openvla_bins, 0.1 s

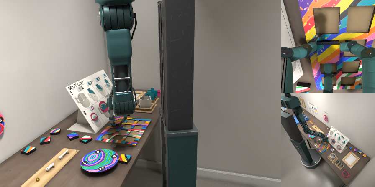R -138 158 1287, 6 94 33, 65 21 -73, 50, tips 0 -34 152, 30 17 152, -27 16 152. Base. Camera 602, -6 -94 -33

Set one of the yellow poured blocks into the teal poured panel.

128 130 129 128 128 128 61 128 128 128 129 128 128 127 129 129 128 128 128
